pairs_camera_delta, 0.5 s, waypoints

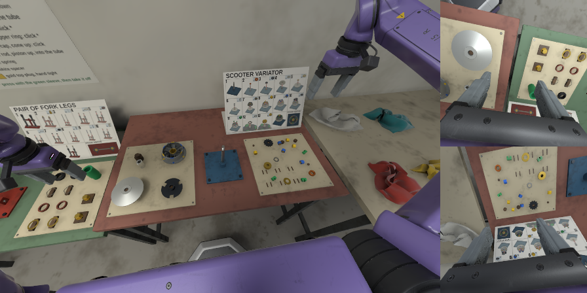R 340 -177 499, 0 61 79, -99 12 -10, 79. L -477 95 468, 0 61 80, -99 11 -9, 79. Base. Head -9 53. Camera 605, 0 -61 -80

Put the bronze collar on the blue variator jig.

R: position x=+21 y=+89 z=+40 rotation rx=-10.4 ry=-13.7 rz=-25.9 grip=-37 | L: position x=+8 y=+5 z=+22 rotation rx=+9.7 ry=+19.0 rz=+23.0 grip=-39
